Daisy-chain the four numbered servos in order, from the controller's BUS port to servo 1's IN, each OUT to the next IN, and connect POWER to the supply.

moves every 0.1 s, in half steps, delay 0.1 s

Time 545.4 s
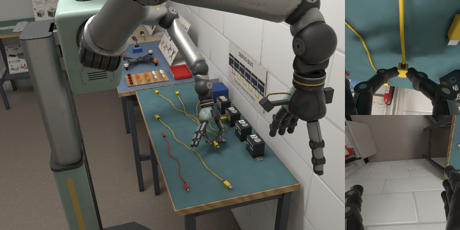C530 R562613406499600500476500597126t500425645i523574647m500574647r477574647e488522419 L530708555516584448592506538009t500514644i523409638m500488646r477408638e485598639

L498496537499464503500i500507504r500507504
L497496535499464503500i500507504
L498496537498466501500i500507504r500506503
L498498537498466501500
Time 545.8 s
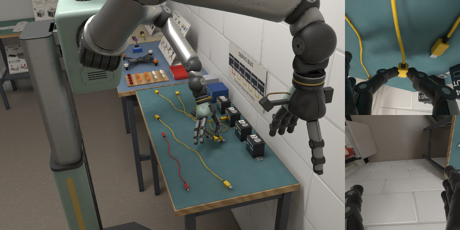C530 R562613406499600500476500597126t500425645i523574647m500574647r477574647e488522419 L530707563527584453579508561010t500515644i523417643m500488646r477415642e478599647

L498498537496464501500
L498496537496464501500r500504502e479504518
L498498537499464503500
L500496536498464501500t500482492i500501500m500525487
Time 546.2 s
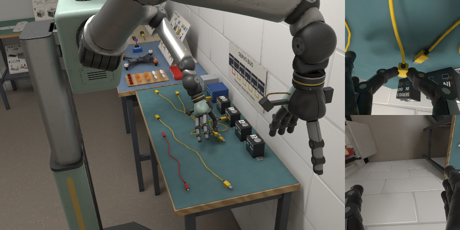C530 R562613406499600500476500597126t500425645i523574647m500574647r477574647e488522419 L530706571538583460560510579010t500515644i523420645m500488646r477420644e472600652

L498498537498464501500t500484493m500523489
L498498537498466501500
L498496537498464501500i500501500
L497496535498464501500
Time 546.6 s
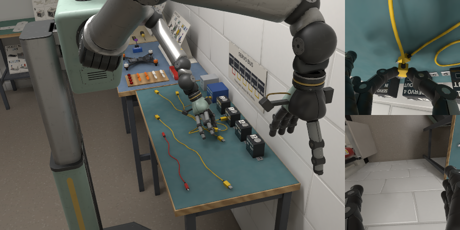C530 R562613406499600500476500597126t500425645i523574647m500574647r477574647e488522419 L530706579547584471536512593010t500515644i523422645m500487646r477422645e467601656

L499498534497466499500
L499498534496466499500
L500498536496464501500e491502505
L500498536498464501500
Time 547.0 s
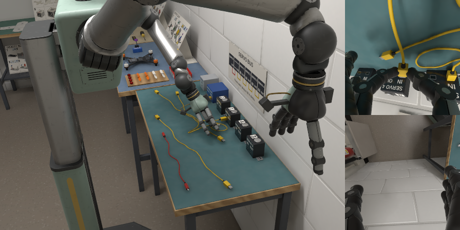C530 R562613406499600500476500597126t500425645i523574647m500574647r477574647e488522419 L531705587553583482510515598010t500515644i523423645m500487646r477422645e462603658

L502498535499464498500t500483492m500526486
L504502537502466499500t500484493m500523488
L517514532507472502500
L529526528513476502500
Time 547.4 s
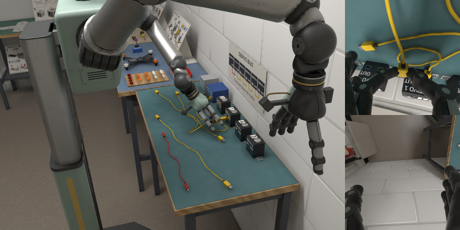C530 R562613406499600500476500597126t500425645i523574647m500574647r477574647e488522419 L532706595555583497484514598010t500515644i523423645m500487646r477422645e460605658

L534528520516486503500t500483492m500526486
L531526510514496504500e538514464
L518514504509500501500
L503504501t500483493m500525488r500501500
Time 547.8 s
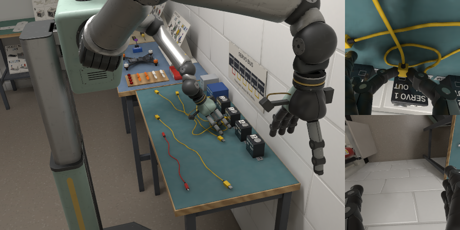C530 R562613406499600500476500597126t500425645i523574647m500574647r477574647e488523419 L539712599554584510476504597010t500515644i523423645m500488646r477422645e467609652

Lt500484493m500523488
hold
hold
hold
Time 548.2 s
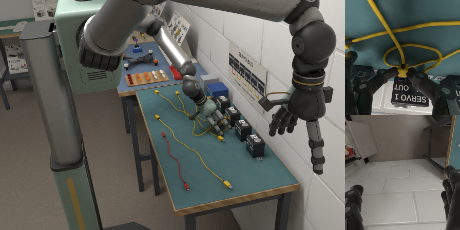C530 R562613406499600500476500597126t500425645i523574647m500574647r477574647e488522419 L539712599554584511476503597010t500515644i523423645m500487646r477423645e468609651

Li500493497r500493497
Li500482490r500482490
Li500480488r500480488
Li500481487r500482487
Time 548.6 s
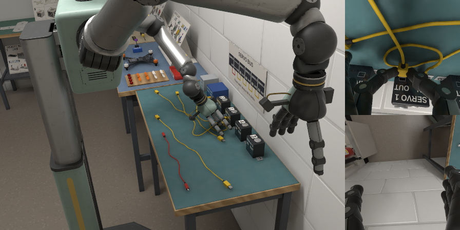C530 R562613406499600500476500597126t500425645i523574647m500574647r477574647e488523419 L539712599554584511476503597010t500515644i523412640m500487646r477412640e468609651

Li500488490r500488490
hold
hold
hold
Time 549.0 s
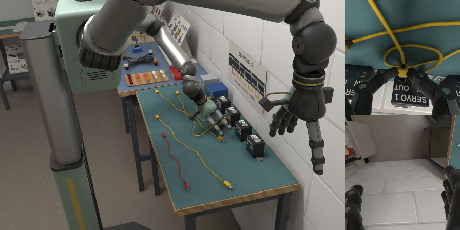C530 R562613406499600500476500597126t500425645i523574647m500574647r477574647e488523419 L539712599554584511476503597010t500515644i523397629m500487646r477398629e468609651

hold
L504498505499504503500
L510498509497508503500
L511498509497506503500
L511498507499504503500
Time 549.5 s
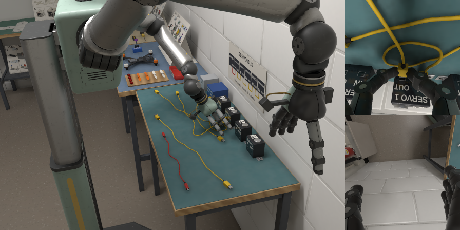C530 R562613406499600500476500597126t500425645i523574647m500574647r477574647e488523419 L541712600553585509479503598010t500515644i523396628m500487646r477397628e468609651

L512498504
L514498504
L514498504
L515498506
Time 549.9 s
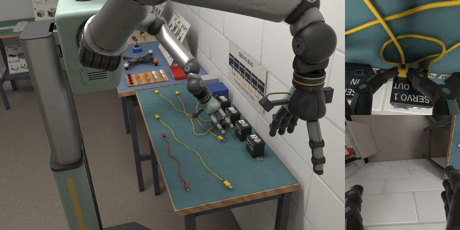C530 R562613406499600500476500597126t500425645i523574647m500574647r477574647e488523419 L544713600552585507480504598010t500515644i523396628m500487646r477397628e469608650

L515498507
L517500507
L522498507
L524498509
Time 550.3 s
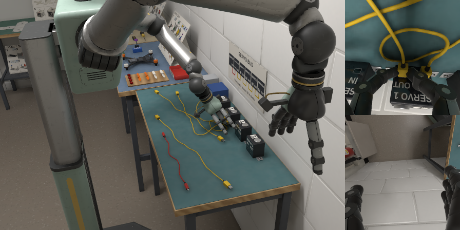C530 R562613406499600500476500597126t500425645i523574647m500574647r477574647e488523419 L545713601551586507481504598010t500515644i523396628m500487646r477397628e470608650

hold
hold
hold
L501498502
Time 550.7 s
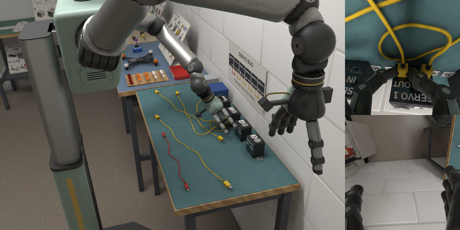C530 R562613406499600500476500597126t500425645i523574647m500574647r477574647e488523419 L547713601551586507481504598010t500514644i523396628m500487645r477397628e471608649

L489500499
L489500499
L491500499
hold
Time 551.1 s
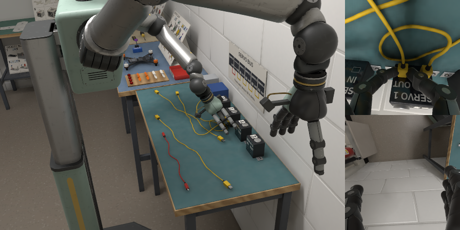C530 R562613406499600500477500597126t500425645i523574647m500574647r477574647e488523419 L546713601552585507480504598010t500515644i523396628m500487646r477397628e470608650

hold
L496500499t500488495m500518492
L498500501t500496499m500506498
L498500501t500501500m500499500
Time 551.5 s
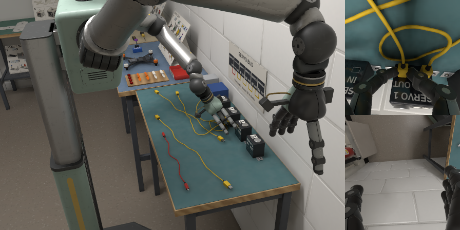C530 R562613406499600500476500597126t500425645i523574647m500574647r477574647e488522419 L546713601552585507480504598010t500515644i523396628m500487646r477397628e470609650

hold
Lt500501500
L498498501m500500499
L489484499t500501500m500499500e502488506
L477468501500498500500
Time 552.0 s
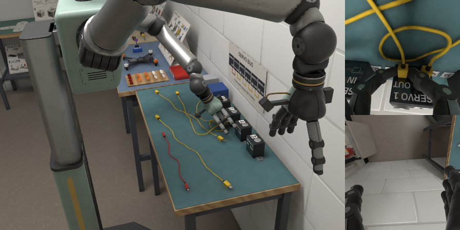C530 R562613406499600500476500597126t500425645i523574647m500574647r477574647e488523419 L546713601552585507480504598014t500517645i523396628m500485646r477397628e470609650

L462464517499490498500t500501499
L449470537499480498500t500501500i500500501m500499500
L449482556500472500500m500498500r500500501
L455494566500466500500t500501501i500501501
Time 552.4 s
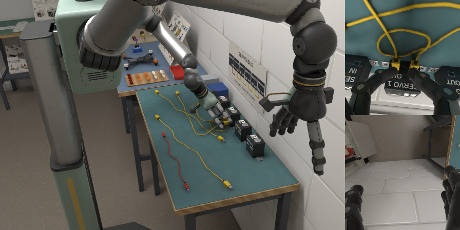C530 R562613406499600500476500597126t500425645i523574647m500574647r477574647e488523419 L539706604552585511473504596016t500518644i523396628m500484646r477397628e465605655

L457502572500464500500m500498501e469500519
L458502574500464500500t500501500e470496519
L460502573500464500500t500501500
L459500571499464498500
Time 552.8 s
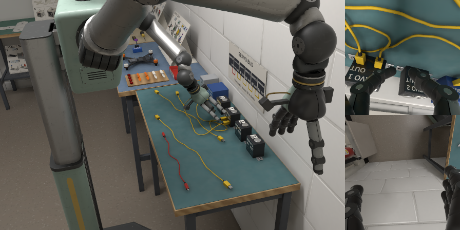C530 R562613406499600500476500597126t500425645i523574647m500574647r477574647e488522419 L529706620547585524449504586019t500519645i523397629m500482647r477397629e457605660

L459500571500464500500
L459500571502464499500
L459502571502464499500e479498512
L462502572500464500500e481496511
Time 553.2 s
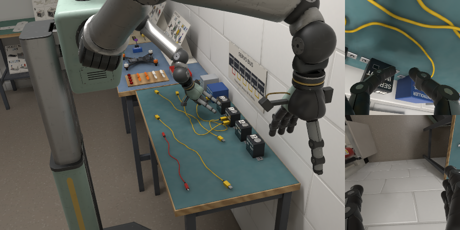C530 R562613406499600500476500597126t500425645i523574647m500574647r477574647e488522419 L520706635539585536428505569020t500519645i523397629m500482647r477397629e450606664

L460502573500464500500e480498509
L459502571500466500500e479500507
L462500572502466499500e482498508
L461500571502464499500e486498507
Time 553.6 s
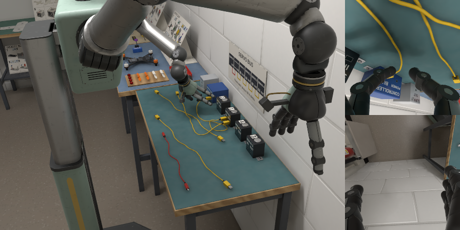C530 R562613406499600500476500597126t500425645i523574647m500574647r477574647e488523419 L511706651529585545412505547020t500520645i523397629m500482647r477397629e444604667

L460500573500464500500e485496505
L461500571500464500500e486496507
L460500573502464499500e489498504
L462502572500464500500e491498503
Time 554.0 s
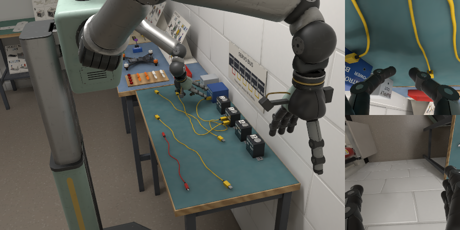C530 R562613406499600500476500597126t500425645i523574647m500574647r477574647e488522419 L503706667516584552402505522020t500520645i523397629m500482647r477397629e440603668

L460500573500464500500e491496503
L461500571500466500500e492496503
L465500565502468499500
L470500555502474499500
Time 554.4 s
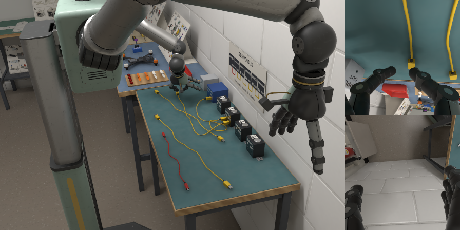C530 R562613406499600500476500597126t500425645i523574647m500574647r477574647e488522419 L494707683501584554400505495020t500520645i523397629m500482647r477397629e437602670

L481500532500486500500
L492498509500496500500
hold
hold
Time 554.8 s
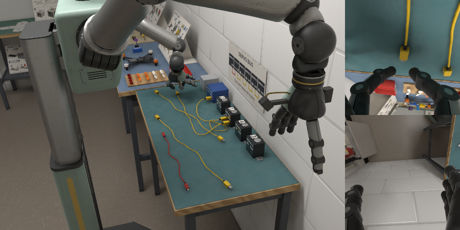C530 R562613406499600499476500597126t500425645i523574647m500574647r477574647e488522419 L490707691495584554402505482020t500520645i523397629m500482647r477397629e436602670

hold
hold
hold
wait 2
L499514496t500503500m500498500
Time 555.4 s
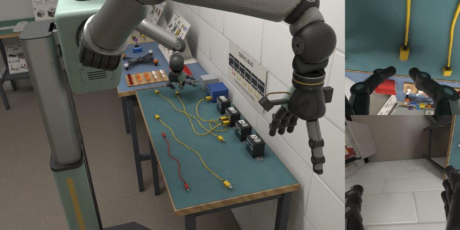C530 R562613406499600500476500597126t500425645i523574647m500574647r477574647e488522419 L490707691495584554402505482020t500520645i523397629m500482647r477397629e436602670

L498530494
L496534495500502500500
L499528496
L497524499
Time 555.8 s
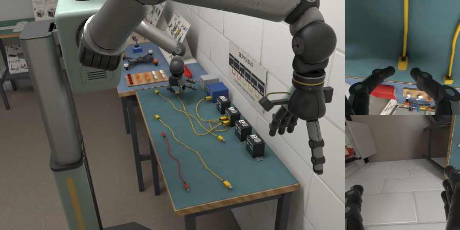C530 R562613406499600500476500597126t500425645i523574647m500574647r477574647e488522419 L490713690495584554402505483024t500522645i523397629m500480647r477397629e437604669

L498518501500500500500
hold
hold
hold
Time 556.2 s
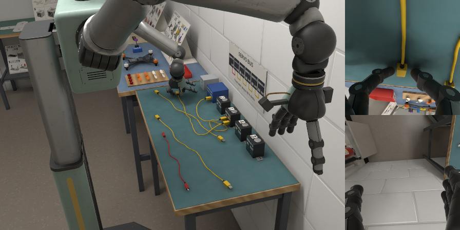C530 R562613406499600500476500597126t500425645i523574647m500574647r477574647e488522419 L490716690495584555402505483025t500522645i523397629m500480647r477397629e438606668

hold
Lt500497501m500504500
L499502503t500496501m500506500
Lt500496500
Lt500494500m500506500
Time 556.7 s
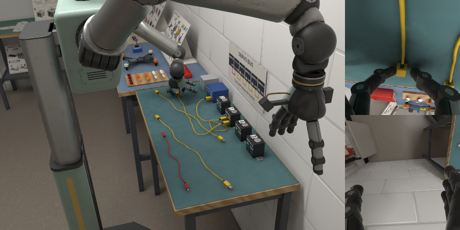C530 R562613406499600500476500597126t500425645i523574647m500574647r477574647e488522419 L489716690494584554402504483020t500521645i523397629m500483647r477397629e438606668

Lt500494500m500506500
Lm500506500
Lt500493499m500501499
Lt500491497i500501501m500512495r500501501
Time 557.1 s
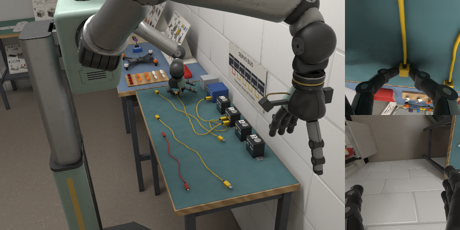C530 R562613406499600500476500597126t500425645i523574647m500574647r477574647e488522419 L489716690494584554402504483014t500519646i523397629m500488648r477397629e438606668

Lt500478489i500505504m500530482r500504504
L503500501t500468481i500506505m500544467r500506505
L503484501t500465479i500506505m500546463r500507506
L501464497499502498500t500469482i500506505m500544467r500508507
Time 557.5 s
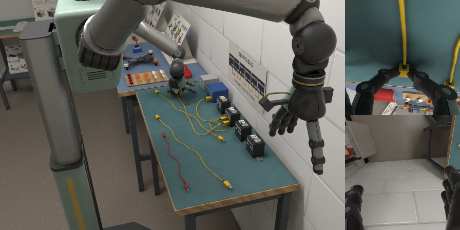C530 R562613406499600500476500597126t500425645i523574647m500574647r477574647e488522419 L490716690494584554402505483009t500516644i523402632m500489646r477402633e438606668

L507454483499512498500t500475487i500506505m500538475r500508505
L512456468501524497500t500480491i500507505m500531482r500508505
L517472458501532497500t500485494i500507504m500525487r500507504
L520488455499536498500i500507504r500507504
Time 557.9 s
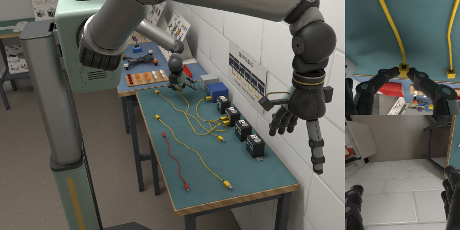C530 R562613406499600500476500597126t500425645i523574647m500574647r477574647e488522419 L492707685503584555400506495009t500516644i523409638m500489646r477412640e435602670

L524496454499538498500i500507504r500506504e490486508
L524496454499538496500t500484493i500507504r500505503e493486504
L522496454499538496500i500507504r500503501
L520496455499536496500i500506503r500499499
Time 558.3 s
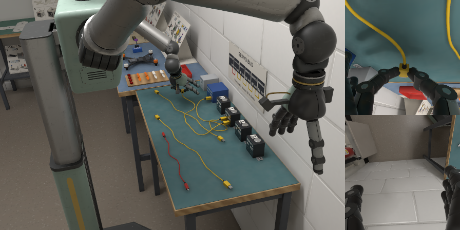C530 R562613406499600500476500597126t500425645i523574647m500574647r477574647e488522419 L498706675519584551403508524010t500517645i523417643m500489646r477418644e432599672

L522498454499538496500r500500499
L522498454499538496500r500502501
L523496456499538496500t500480491m500530483
L525496455499538496500t500484493i500501500m500525487r500504501
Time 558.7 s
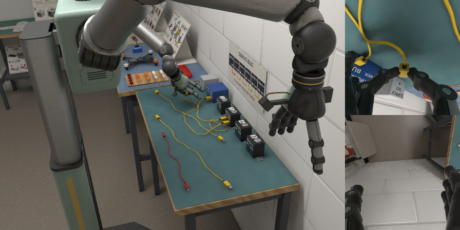C530 R562613406499600500476500597126t500425645i523574647m500574647r477574647e488522419 L504706665534584543414510550010t500517645i523421645m500489646r477420644e428597673

L524496454497538497500r500502501
L522496454497538497500
L523496456499538496500
L523496456497538497500
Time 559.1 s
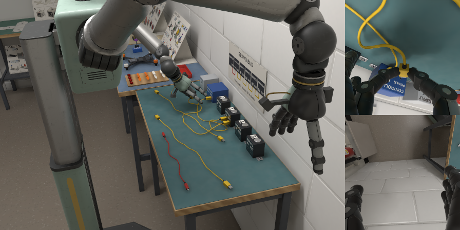C530 R562613406499600500476500597126t500425645i523574647m500574647r477574647e488523419 L510705655546583530431512572010t500517645i523423645m500489646r477422645e427596673

L524496454497538497500
L525496455497538499500
L525498455497538499500e520498497
L528502459500538500500
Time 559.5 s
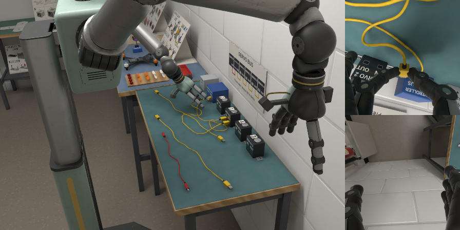C530 R562613406499600500476500597126t500425645i523574647m500574647r477574647e488523419 L516704644554583514455515588010t500517645i523422645m500489646r477422645e428597673

L539512465505532502500
L547524476511526502500
L547530488514514504500
L534530501514504504500
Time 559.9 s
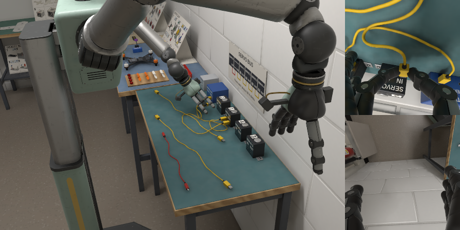C530 R562613406499600499476500597126t500425645i523574647m500574647r477574647e488523419 L525709638554584506475509597010t500517645i523422645m500489646r477422645e436599671

L518516502510500503500t500482492m500527485
L503504501504500501500m500526486
Lt500484493m500525487
hold
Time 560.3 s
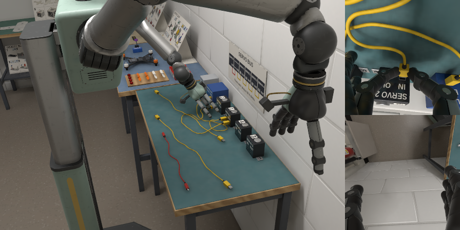C530 R562613406499600500476500597126t500425645i523574647m500574647r477574647e488522419 L529712638553584511476503597010t500517645i523422645m500489646r477422645e442602668

hold
hold
L499500503
hold
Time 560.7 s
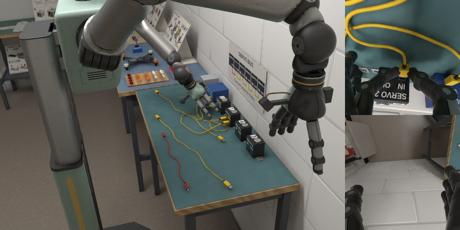C530 R562613406499600500476500597126t500425645i523574647m500574647r477574647e488523419 L529712638553584511476503597010t500517645i523422645m500489646r477422645e442602668

hold
hold
L507500502503502501500
L518502502
L522500503
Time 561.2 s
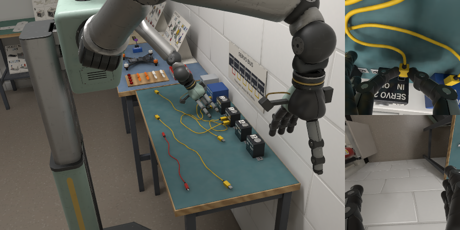C530 R562613406499600500476500597126t500425645i523574647m500574647r477574647e488522419 L529712639553584511476502597010t500517645i523422645m500489646r477422645e443602668

L518500502
L512498504
L510498505
L515498506t500482492m500527485
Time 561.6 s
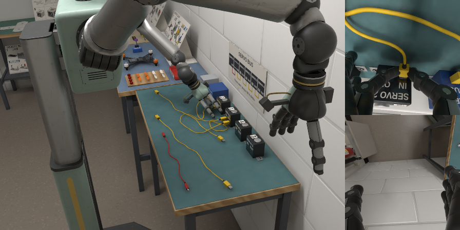C530 R562613406499600500476500597126t500425645i523574647m500574647r477574647e488522419 L534712639552585511477502597010t500517645i523422645m500489646r477422645e445603667

L519498506t500479490m500532482
L519498506500500500500t500475487m500536477
L522498507t500472485m500540472
L520498508t500470483m500543468
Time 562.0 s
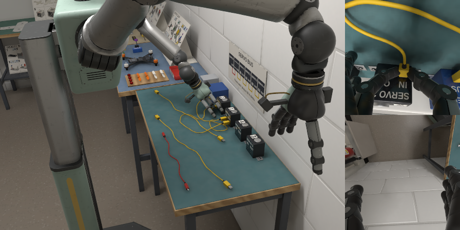C530 R562613406499600500476500597126t500425645i523574647m500574647r477574647e488523419 L535712640552585511477501597009t500516644i523422645m500489646r477422645e447603666

Lt500468481m500547463
L512496504
L512496504
L510496505
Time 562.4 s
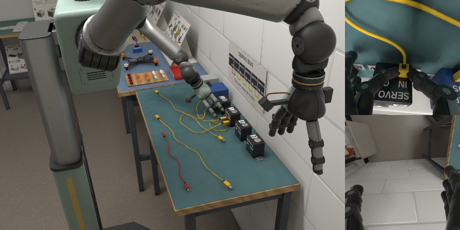C530 R562613406499600500476500597126t500425645i523574647m500574647r477574647e488523419 L536713640551585511477501597009t500516644i523422645m500489646r477422645e448604666

L500498500
L489500499
L489500498
hold
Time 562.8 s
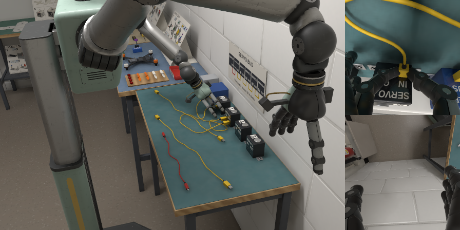C530 R562613406499600500477500597126t500425645i523574647m500574647r477574647e488523419 L536712640552585511477502597009t500516644i523422645m500489646r477422645e447604666

hold
L494500500t500475487m500538475
L497500499t500491497m500515494
Lt500501500m500501500
